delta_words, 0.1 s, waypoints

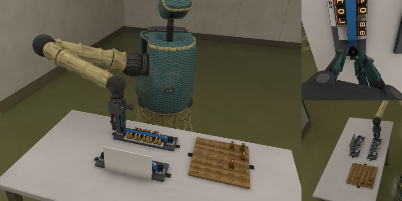R -145 770 1105, 1 100 -1, -59 0 -81, 28. Base. Camera 1703, 1 49 87, 100 -2 0

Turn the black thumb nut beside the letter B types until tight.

R right 2 away 2 cw 9 close 8 B500500500
